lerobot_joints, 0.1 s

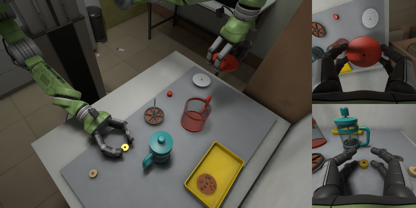R joints 0 -49 72 72 33 -25 68, 602 -156 45, 96 17 -24, 17 -99 0, 32, tips 18 -24 147, 18 24 146, -18 24 146, -18 -24 147. L joints 3 61 42 14 70 -159 -39, 673 232 214, 0 0 -100, 26 97 0, 74, tips 18 46 147, 18 -44 147, -18 -45 147, -18 46 147. Torso joints 683. Base. Camera 825 -265 600, -39 44 -81, 71 70 4
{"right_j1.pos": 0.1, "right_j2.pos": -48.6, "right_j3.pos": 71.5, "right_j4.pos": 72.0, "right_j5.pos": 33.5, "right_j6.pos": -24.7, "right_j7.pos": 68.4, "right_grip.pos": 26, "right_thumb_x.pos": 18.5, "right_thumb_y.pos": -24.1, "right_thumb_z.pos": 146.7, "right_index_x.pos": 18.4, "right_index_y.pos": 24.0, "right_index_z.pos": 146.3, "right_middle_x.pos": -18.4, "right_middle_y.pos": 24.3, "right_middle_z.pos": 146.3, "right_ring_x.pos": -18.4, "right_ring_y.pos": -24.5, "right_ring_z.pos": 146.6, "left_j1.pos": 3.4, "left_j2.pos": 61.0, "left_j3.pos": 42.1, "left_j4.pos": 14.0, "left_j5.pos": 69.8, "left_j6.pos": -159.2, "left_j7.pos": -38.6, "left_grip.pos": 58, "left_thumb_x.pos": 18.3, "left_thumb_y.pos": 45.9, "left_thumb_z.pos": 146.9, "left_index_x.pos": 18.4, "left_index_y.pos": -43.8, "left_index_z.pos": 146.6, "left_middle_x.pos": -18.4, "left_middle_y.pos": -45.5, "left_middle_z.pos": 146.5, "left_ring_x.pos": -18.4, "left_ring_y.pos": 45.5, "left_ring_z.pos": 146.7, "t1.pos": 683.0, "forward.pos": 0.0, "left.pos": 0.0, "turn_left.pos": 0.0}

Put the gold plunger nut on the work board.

{"right_j1.pos": 0.0, "right_j2.pos": -49.8, "right_j3.pos": 73.5, "right_j4.pos": 72.6, "right_j5.pos": 32.1, "right_j6.pos": -26.0, "right_j7.pos": 70.6, "right_grip.pos": 41, "right_thumb_x.pos": 18.5, "right_thumb_y.pos": -35.9, "right_thumb_z.pos": 146.7, "right_index_x.pos": 18.4, "right_index_y.pos": 35.7, "right_index_z.pos": 146.3, "right_middle_x.pos": -18.4, "right_middle_y.pos": 35.4, "right_middle_z.pos": 146.3, "right_ring_x.pos": -18.4, "right_ring_y.pos": -35.2, "right_ring_z.pos": 146.6, "left_j1.pos": 3.4, "left_j2.pos": 61.0, "left_j3.pos": 42.1, "left_j4.pos": 14.0, "left_j5.pos": 69.9, "left_j6.pos": -159.3, "left_j7.pos": -38.6, "left_grip.pos": 47, "left_thumb_x.pos": 18.1, "left_thumb_y.pos": 39.1, "left_thumb_z.pos": 146.7, "left_index_x.pos": 19.4, "left_index_y.pos": -34.9, "left_index_z.pos": 145.8, "left_middle_x.pos": -17.4, "left_middle_y.pos": -32.5, "left_middle_z.pos": 145.5, "left_ring_x.pos": -17.4, "left_ring_y.pos": 33.5, "left_ring_z.pos": 145.7, "t1.pos": 683.0, "forward.pos": 0.1, "left.pos": 0.0, "turn_left.pos": 0.0}
